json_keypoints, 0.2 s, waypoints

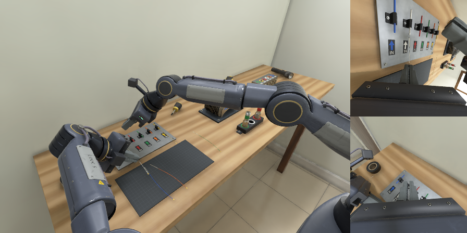R 728 206 97, 50 50 -71, 70 -71 0, 4. L 631 238 32, 1 -70 -72, -1 -72 70, 1. Camera 209 420 499, 63 -54 -56, -64 -77 1
{"right": {"points": [667.7, 146.3, 182.4, 719.2, 214.5, 97.3, 736.5, 197.2, 97.3]}, "left": {"points": [630.3, 321.2, 118.4, 631.3, 230.2, 39.5, 631.6, 245.1, 25.1]}}

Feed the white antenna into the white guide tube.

{"right": {"points": [668.0, 147.0, 181.8, 718.7, 216.2, 96.8, 737.8, 196.9, 96.8]}, "left": {"points": [622.6, 319.9, 113.4, 630.0, 227.7, 36.0, 631.2, 245.2, 19.1]}}
